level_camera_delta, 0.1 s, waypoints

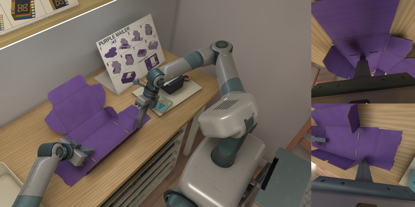R 18 1069 852, -26 91 -32, 57 41 71, 0. L -181 1077 695, 42 73 54, -78 -2 63, 0. Base. Camera 1097, 7 73 68, 100 -10 0

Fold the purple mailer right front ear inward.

R447494478502500499500 L501518498497500501501 B500501500
